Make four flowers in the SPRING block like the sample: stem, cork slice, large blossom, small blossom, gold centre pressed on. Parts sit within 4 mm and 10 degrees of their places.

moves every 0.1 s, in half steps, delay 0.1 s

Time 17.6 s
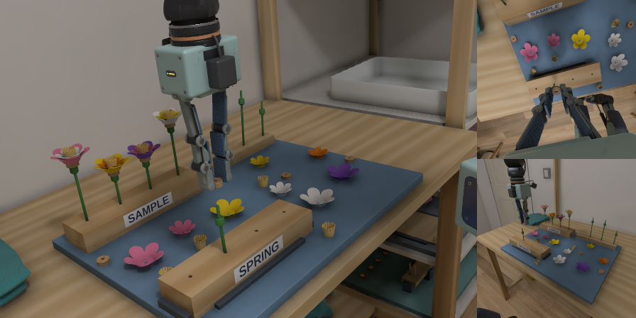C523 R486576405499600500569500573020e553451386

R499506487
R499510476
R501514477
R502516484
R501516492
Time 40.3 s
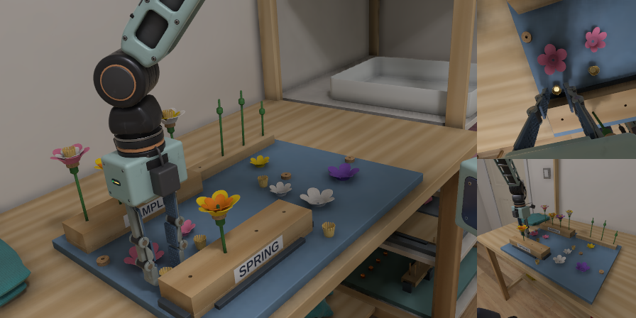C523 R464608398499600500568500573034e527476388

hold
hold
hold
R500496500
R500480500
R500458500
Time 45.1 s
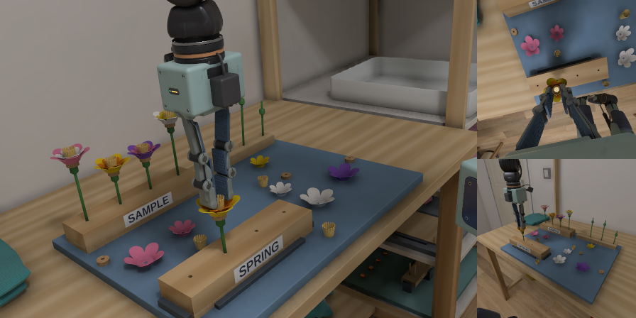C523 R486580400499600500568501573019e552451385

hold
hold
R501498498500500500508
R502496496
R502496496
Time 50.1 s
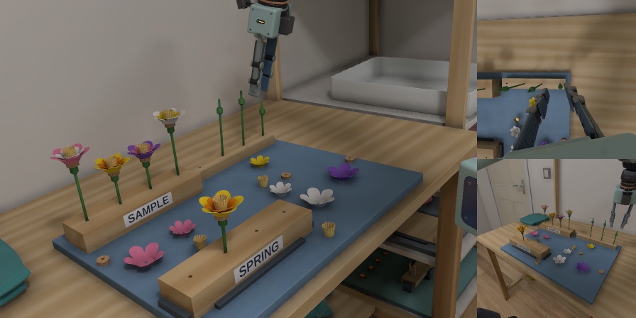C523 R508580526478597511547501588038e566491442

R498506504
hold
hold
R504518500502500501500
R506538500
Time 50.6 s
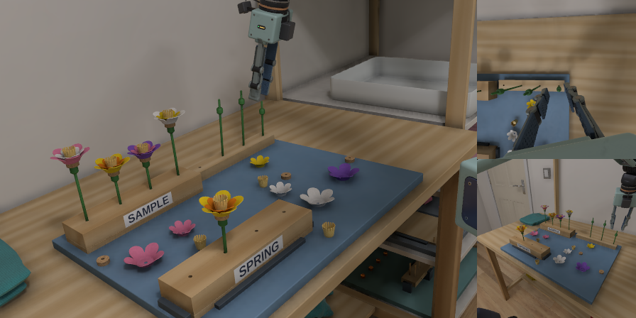C523 R508582527477596512548500588038e566492443

R504546500
R500540500
R501532498
R500522500
hold
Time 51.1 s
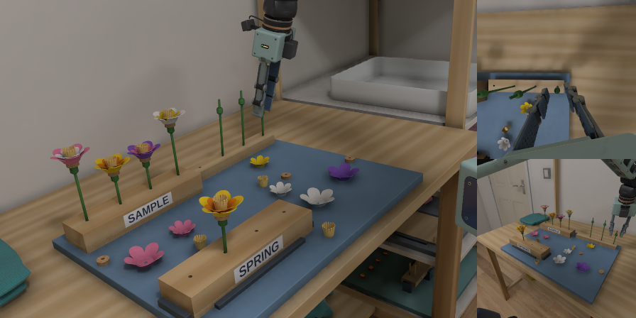C523 R509592527477596513547500588038e566495445

R500504500
R500500500
hold
R500500500500500500471
hold
hold
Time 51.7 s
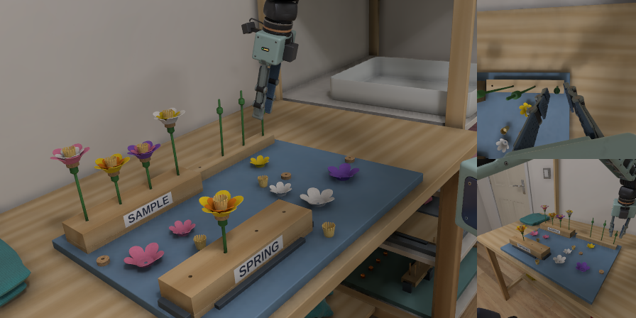C523 R509593526477596513547500588033e566496445

hold
hold
hold
R500496500
R501478498500500500496
R502460496500500500504
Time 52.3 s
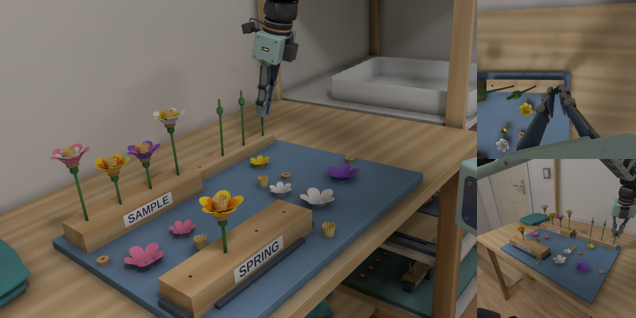C523 R509593526477596513547500588013e566496445

R502458484500498500500
R500466468500494500500
R497474440499488497500
R495478418499484497500
R493484402499480497500
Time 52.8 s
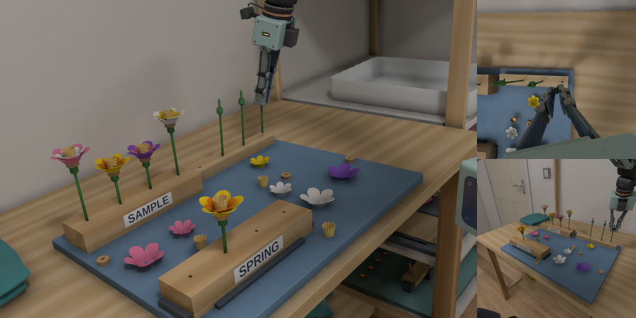C523 R509583519476596512543500590013e568484440

R493486396499478497500
R492490393497478497500
R492490393497478497500
R491492395497478497500
R491492395497478497500
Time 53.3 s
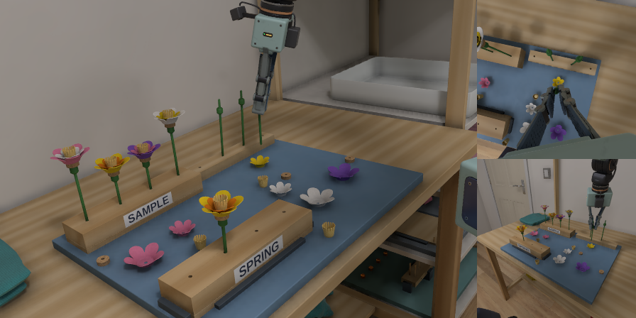C523 R506580491476597507525499597013e571466428

R491492395497478497500
R492494393499478497500
R492496393499478497500
R494496394499478497500
R491496395499478497500
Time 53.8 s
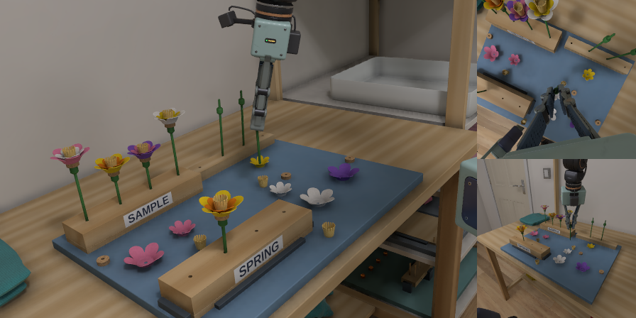C523 R504578462478597502505499600013e573455416

R491498395500478496500
R491500395500478496500
R493504396497478497500
R494508400499478497500
R492510408499480497500
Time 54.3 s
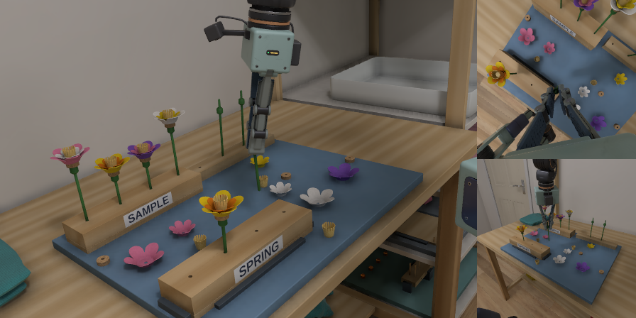C523 R501577433480598498484499599013e572448405

R494512426499484497500
R495512450498488499500
R499508476
hold
R500500500500500500500
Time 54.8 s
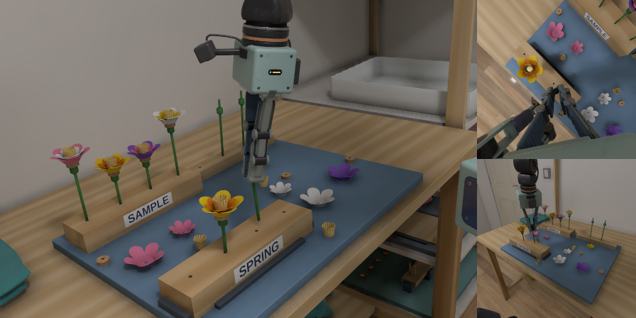C523 R500580416482598495471499596013e570447400

hold
hold
R497502492499500502500
R495506485
R495508485499500502500
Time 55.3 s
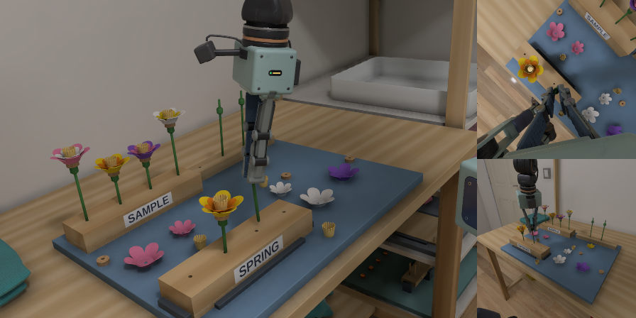C523 R499580415482598495471500596013e570447400

R496506490
R498504495
hold
hold
hold
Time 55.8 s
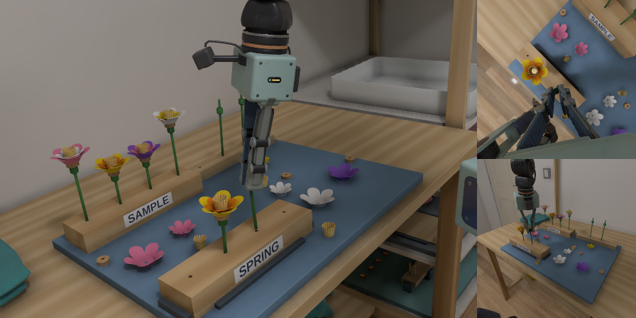C523 R499582413481598495471500596013e569447400

hold
R499502497
R499504497
R500508500
R502510501
R500510500
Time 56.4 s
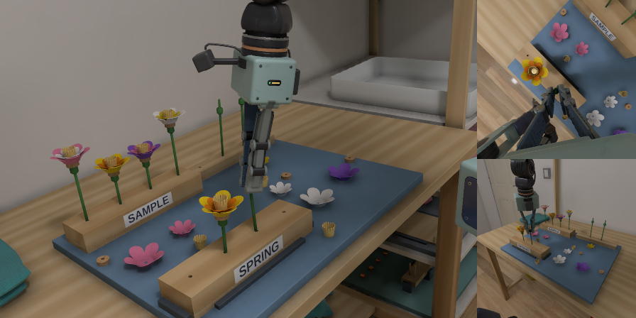C523 R499583413481598495471500596013e568448400

R500510500
R500512500
R500512500
R500510500
R500510500
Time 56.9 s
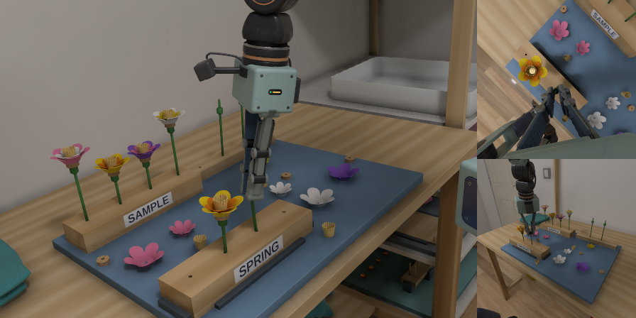C523 R499586413481598495471500596013e566449402

R500512500
R500512500
R500512500
R500510500
R500508500
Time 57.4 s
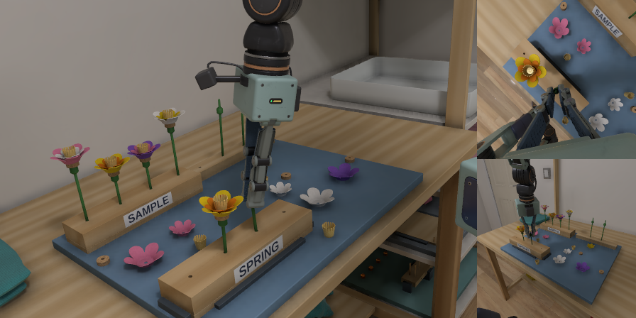C523 R499589413481598495471500596013e565451403

hold
hold
hold
R500500500500500500511
hold
hold
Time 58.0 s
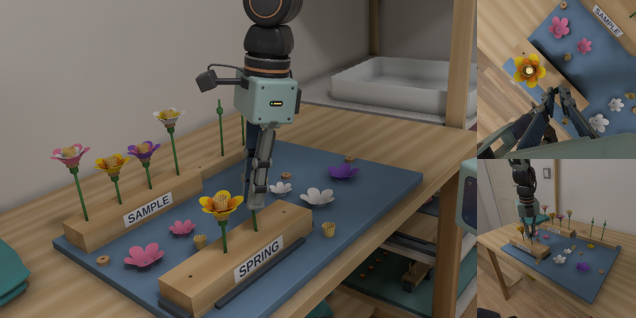C523 R499590413481598495471500596016e564451403

hold
hold
hold
R500478500500500500512
R501454503501498498500
R505436515502496496500
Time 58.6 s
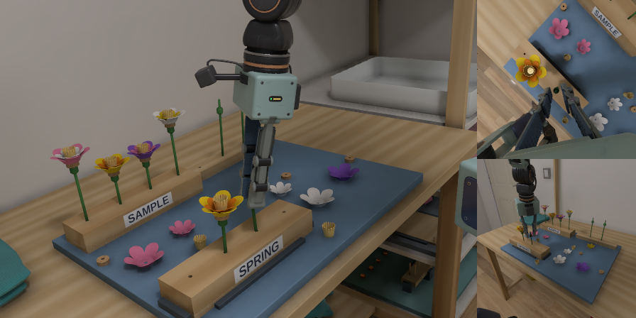C523 R499587413481598495471500596029e565450402

R507436529502494496500
R514454551502492496500
R517478570500492494500
R521506586501492492500
R524528594503490493500
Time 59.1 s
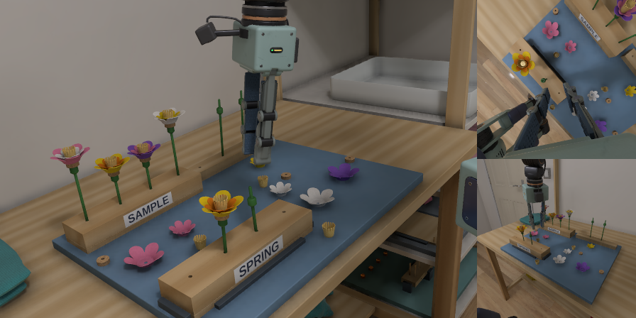C523 R502575426486599495465500594036e573447401

R525540597502490494500
R522546593502492494500
R523552592505490493500
R522556587505490493500
R523558585505490493500
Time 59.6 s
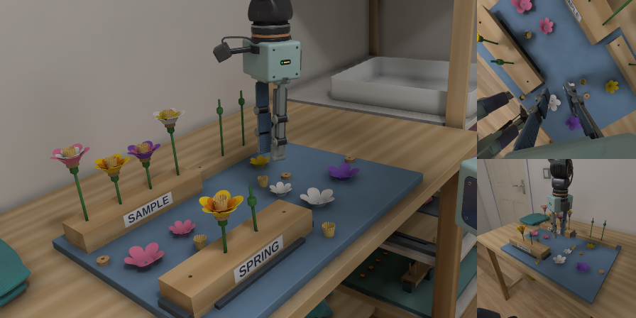C523 R509587451493600496456500590036e570457417

R521560585504490495500
R518560581506492496500
R517558574506492496500
R514548555506494496500
R510534539503496497500
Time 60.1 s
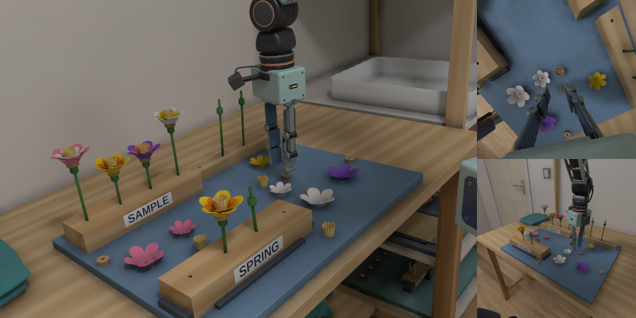C523 R515603473498600499448500586036e566472431

R503516519503498499500
hold
hold
hold
R500508504
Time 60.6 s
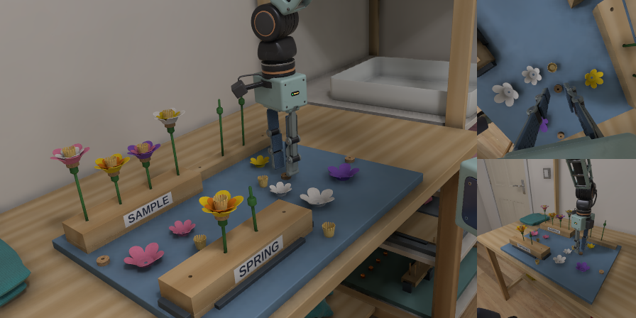C523 R516607476499600500447500585036e565477434

R501518507
R502520505
R501516503
R500508500
hold
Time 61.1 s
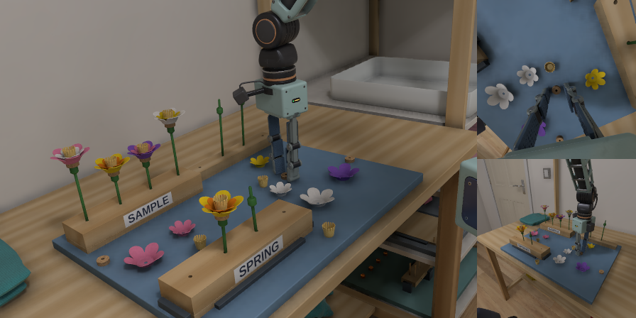C523 R516611478499600500447499585036e565479435

hold
R500500500
R500500500500500500482
hold
hold
hold
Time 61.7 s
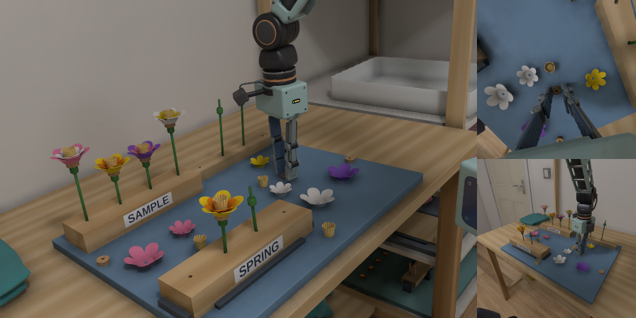C523 R516611477499600500447499585020e565479436

R498496499
R498480495
R495458485500500500496
R487442462
R478434439
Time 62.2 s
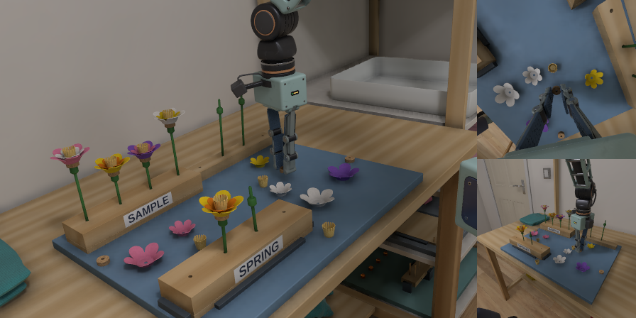C523 R515605475499600501448499585020e565476434

R472438421
R470444414
R469448412
R470452410
R469456407
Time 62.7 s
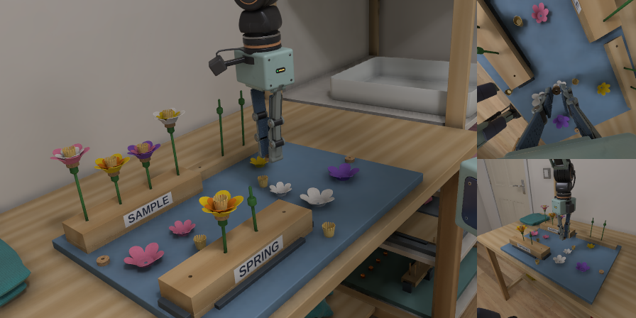C523 R506587451499600501447499585020e565459416

R467460406
R465464406
R465468406500500500500
R467472406
R471478412
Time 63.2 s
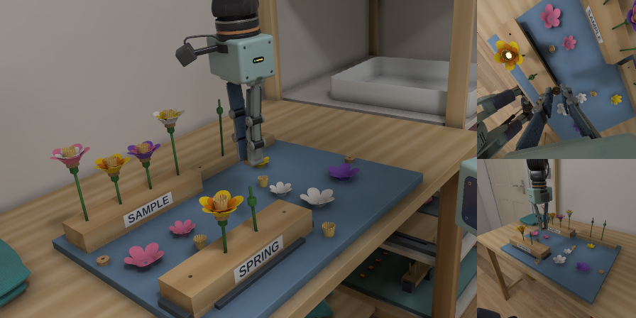C523 R498578427499600501447498585020e563452405

R475486429
R482496449
R491500475
hold
hold
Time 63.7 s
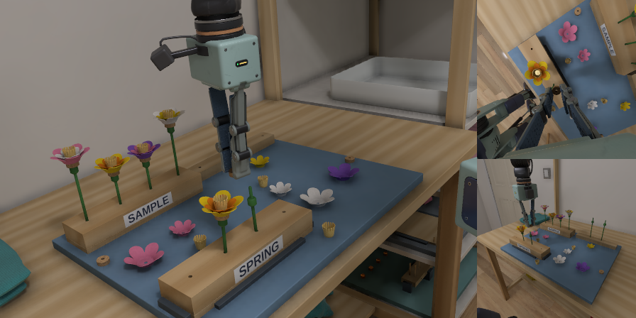C523 R493576413499600501447499585020e561450398

hold
R512504498
R524508495
R524512495
R516516498
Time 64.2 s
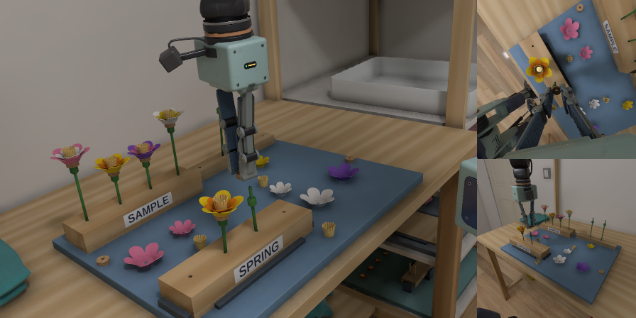C523 R496577413499600501447499585020e562449398

R509516499
R503512499
R500510500
R499510502
R502512501
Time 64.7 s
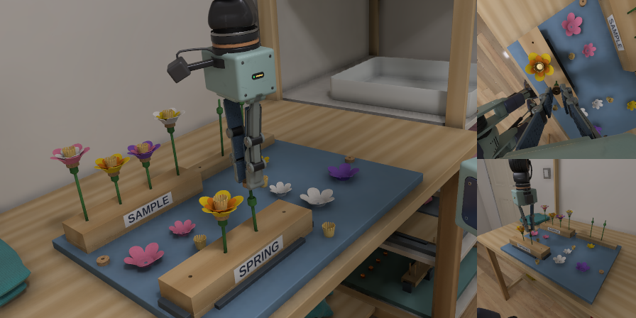C523 R497581412499600501447499585020e561450398

R502516501
R502516501
R500516500
R500512500
R500508500e492502494
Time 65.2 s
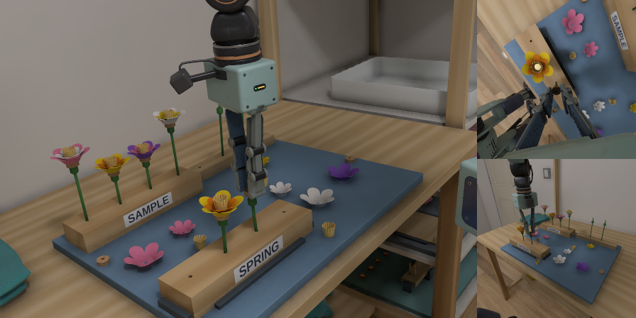C523 R498585412499600500447499585020e560451399

hold
hold
R500500500
hold
R500500500500500500510
R500500500
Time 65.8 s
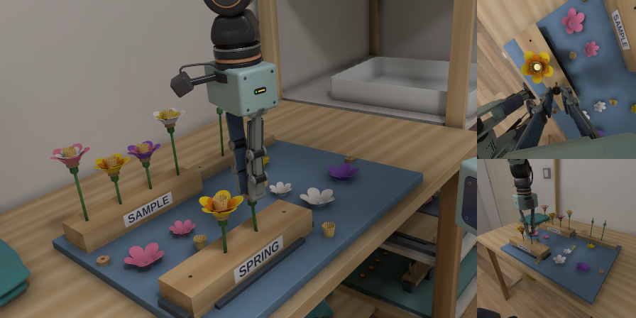C523 R498585412499600501447499585020e559452399

hold
hold
hold
hold
R507492509500500500540
R517486522500502500540
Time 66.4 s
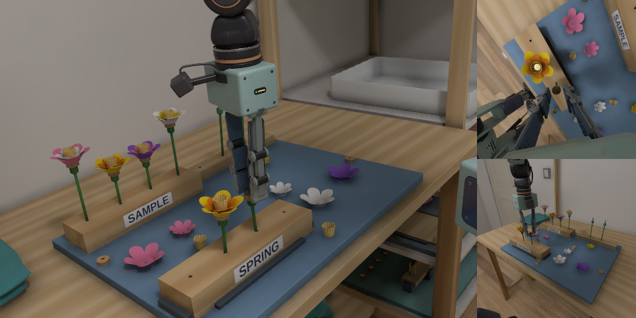C523 R498585412499600501447499585030e559452399

R534494542500506500540
R550508562500510500500
R559518576500512500500
R564522581500514500500
R565526583500514500500
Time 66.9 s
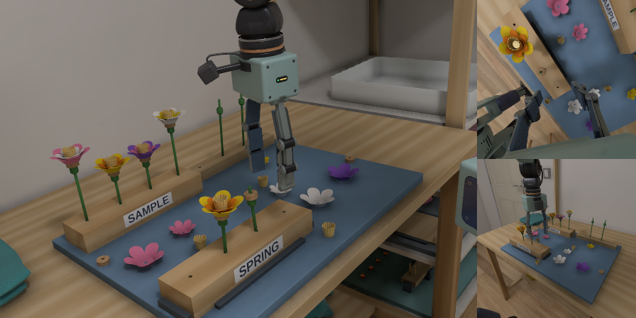C523 R508586425499600501453499588072e565450403

R563528582500514500500
R564530581500514500500
R564530581500514500500
R562532580501514498500
R562534582501514498500
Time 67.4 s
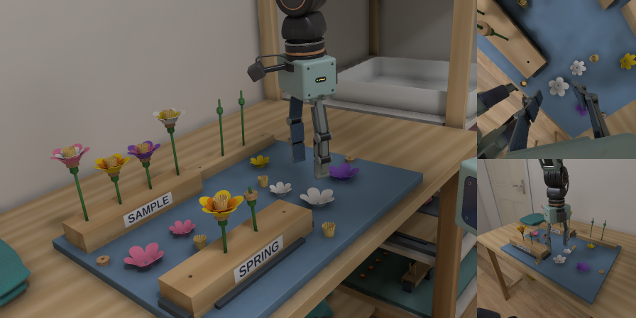C523 R526593448499600500465500594072e571454414

R560534579500512500500
R555534570500512500500
R544530555502510501500
R528524537503506499500
R516512519501504498500
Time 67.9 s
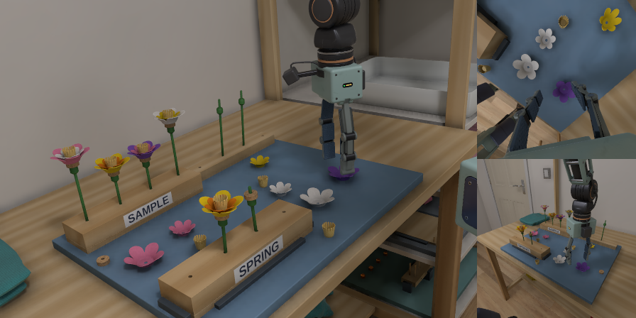C523 R541603467499600500476500597072e577462427

R504504506
hold
hold
R503514503502500501500
R504528506
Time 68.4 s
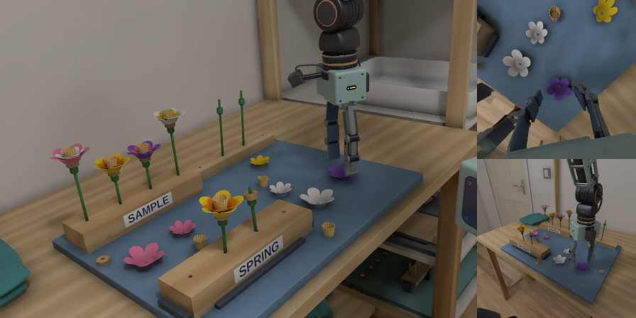C523 R543604470500600500478500598072e577464428

R502530505500502500500
R501520503
R500510500
R500504500
hold
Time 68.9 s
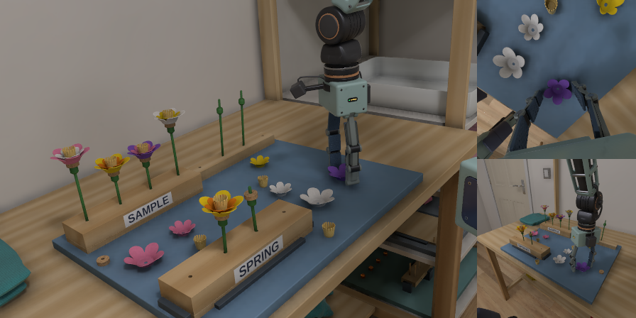C523 R544610471499600500479500598072e576467431

hold
R500500500500500500487
hold
hold
hold
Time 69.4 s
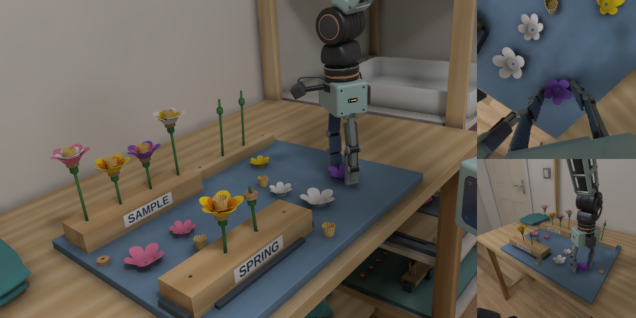C523 R544610471499600500479500598060e576467431

hold
hold
R493482495
R485464485500498500500
R468452467502494501500
R454450453500492500500
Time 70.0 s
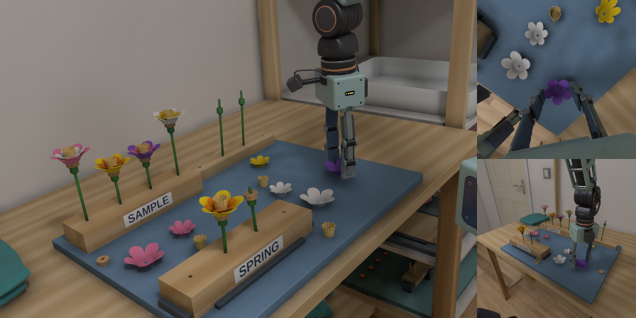C523 R542605468499600501478499597059e576465429

R444448447500490500500
R441450443500490500500
R439450443498490499500
R438452440498490499500
R435454438500490500500
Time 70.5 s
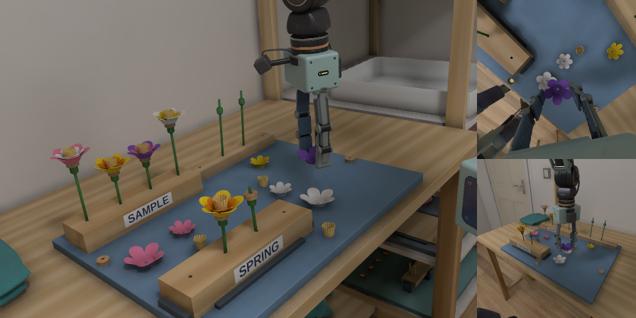C523 R526591453499600501469499595059e572455417

R437456437500490500500
R435458438498488499500
R435460438498488499500
R433464438500490500500
R433466436500490500500
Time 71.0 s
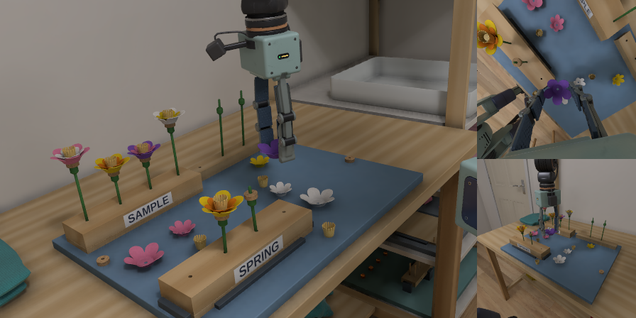C523 R508579436500600501459499591059e568451406

R435474437500490500500
R437480442499490502500
R450488453
R466494467500496500500
R483498484
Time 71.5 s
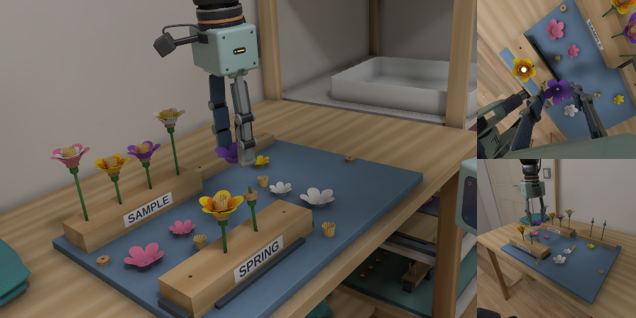C523 R492573421499600501453499588059e561451400

R495500496
hold
R500500500
hold
R503502497
R512504486
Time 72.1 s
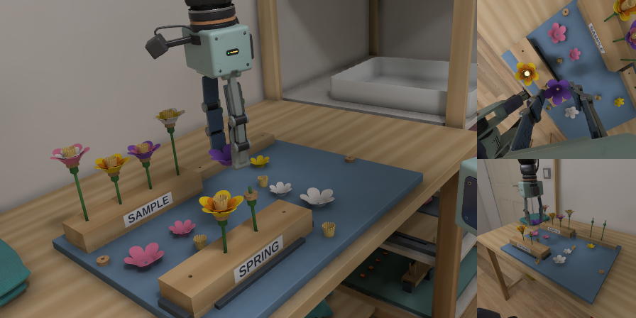C523 R491573420500600501452499588059e560451400

R523508475500498500500
R529512467
R528516468
R520518478
R512518487
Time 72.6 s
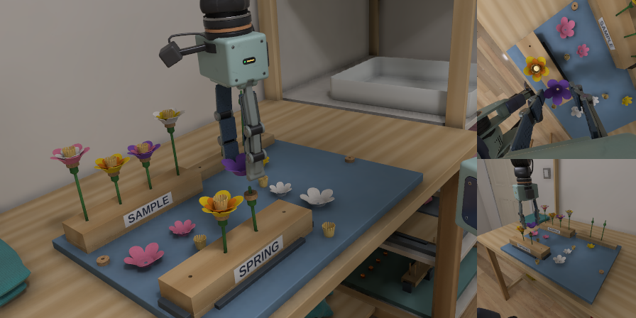C523 R496576414499600501451499587059e563449397

R504516495
R501512498
R500510500
R500510500
R500512500
